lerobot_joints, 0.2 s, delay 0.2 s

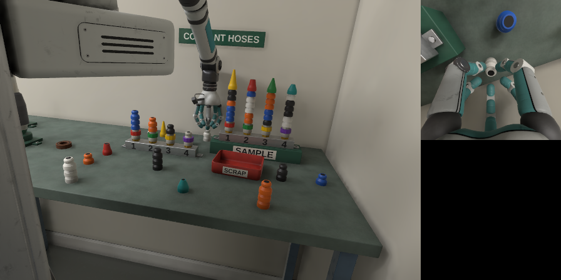R joints -27 75 58 0 47 -18, 663 306 933, 0 0 -100, 71 71 0, 40, tips 0 -28 147, 26 -8 146, 16 23 147, -16 22 146, -27 -8 146. Torso joints 911. Base. Camera -85 -428 1231, 68 65 -33, 70 -71 6
{"j1.pos": -26.8, "j2.pos": 74.8, "j3.pos": 58.1, "j4.pos": 0.1, "j5.pos": 46.9, "j6.pos": -18.3, "grip.pos": 25, "thumb_x.pos": 0.0, "thumb_y.pos": -28.1, "thumb_z.pos": 146.7, "index_x.pos": 26.1, "index_y.pos": -8.4, "index_z.pos": 146.4, "middle_x.pos": 16.1, "middle_y.pos": 22.5, "middle_z.pos": 146.6, "ring_x.pos": -16.4, "ring_y.pos": 22.2, "ring_z.pos": 146.3, "little_x.pos": -26.6, "little_y.pos": -8.3, "little_z.pos": 146.1, "t1.pos": 911.4, "forward.pos": 0.0, "left.pos": 0.0, "turn_left.pos": 0.0}

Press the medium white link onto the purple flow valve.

{"j1.pos": -26.8, "j2.pos": 78.2, "j3.pos": 55.5, "j4.pos": 0.1, "j5.pos": 46.1, "j6.pos": -18.3, "grip.pos": 19, "thumb_x.pos": 0.0, "thumb_y.pos": -22.1, "thumb_z.pos": 146.7, "index_x.pos": 22.1, "index_y.pos": -7.4, "index_z.pos": 146.4, "middle_x.pos": 13.1, "middle_y.pos": 18.5, "middle_z.pos": 146.6, "ring_x.pos": -13.4, "ring_y.pos": 19.2, "ring_z.pos": 146.3, "little_x.pos": -22.6, "little_y.pos": -7.3, "little_z.pos": 146.1, "t1.pos": 911.5, "forward.pos": 0.1, "left.pos": 0.0, "turn_left.pos": 0.0}
